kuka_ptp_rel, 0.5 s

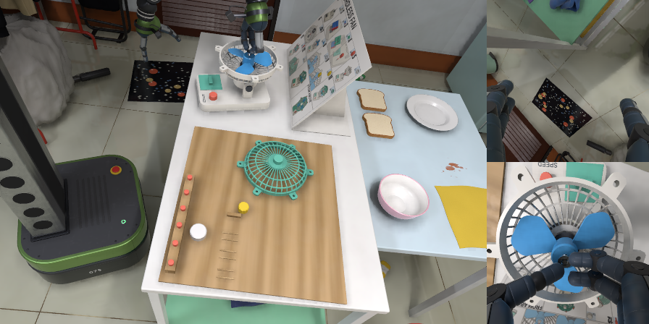R joints -22 37 47 -37 -98 -69, 631 -67 970, 1 0 -100, 0 100 0, 4, tips 0 -13 129, 12 10 131, -12 7 130. L joints 14 0 62 0 -80 1, 420 308 749, 37 11 -92, -89 -25 -39, 126, tips 0 75 145, 12 -74 147, -12 -74 147. Torso joints 806. Base. Camera 258 -885 1578, 28 55 -79, 94 -32 11

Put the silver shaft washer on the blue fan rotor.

R: PTP_REL {A1 -0.02, A2 0.09, A3 -0.35, A4 0.03, A5 0.20, A6 0.18}
R: GRIP(4.7)
R: SET_thumb({thumb_x 0.0, thumb_y -4.8, thumb_z 1.8})
R: SET_index({index_x 0.0, index_y 4.1, index_z 1.8})
